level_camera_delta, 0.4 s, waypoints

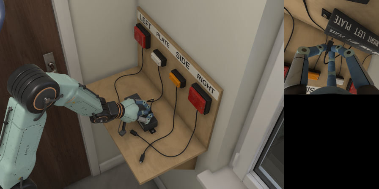R 23 1029 860, 72 54 44, -48 -7 87, 5, tips 0 -22 145, 7 2 147, -3 2 145. Base. Camera 1109, 0 73 68, 100 0 0

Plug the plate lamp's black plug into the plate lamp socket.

R500512500500500500525t500525486i464482467m531481469 B499500500
